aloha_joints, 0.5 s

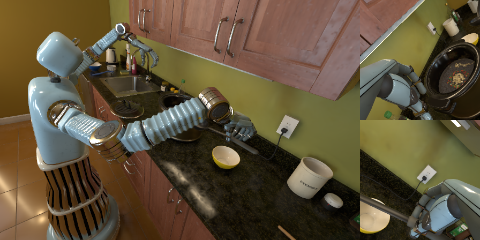R joints 52 101 -22 60 102 -66 -15, 529 -609 299, 5 -2 -100, 99 -10 5, 16, tips 16 72 128, 25 105 127, 7 105 127, -11 106 122, -28 103 106. L joints 100 69 -44 86 103 -80 4, 555 115 384, 0 0 -100, -71 71 0, 46, tips 16 -58 127, 25 -120 127, 6 -121 127, -11 -121 123, -27 -124 106. Torso joints 372. Camera 25 -849 652, 58 63 -52, 78 -61 13
[1.744, 1.198, -0.761, 1.504, 1.805, -1.399, 0.063, 0.42, 0.016, -0.058, 0.127, 0.025, -0.120, 0.127, 0.006, -0.121, 0.127, -0.011, -0.121, 0.123, -0.027, -0.124, 0.106, 0.903, 1.763, -0.375, 1.055, 1.786, -1.157, -0.258, 0.15, 0.016, 0.072, 0.128, 0.025, 0.105, 0.127, 0.007, 0.105, 0.127, -0.011, 0.106, 0.122, -0.028, 0.103, 0.106, 0.372]

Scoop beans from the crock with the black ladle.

[1.743, 1.198, -0.761, 1.503, 1.806, -1.399, 0.062, 0.42, 0.016, -0.058, 0.127, 0.025, -0.120, 0.127, 0.006, -0.121, 0.127, -0.011, -0.121, 0.123, -0.027, -0.124, 0.106, 1.210, 1.604, -0.459, 1.329, 1.374, -1.312, 0.090, 0.01, 0.017, 0.087, 0.123, 0.024, 0.095, 0.125, 0.006, 0.100, 0.126, -0.011, 0.104, 0.122, -0.028, 0.103, 0.106, 0.372]
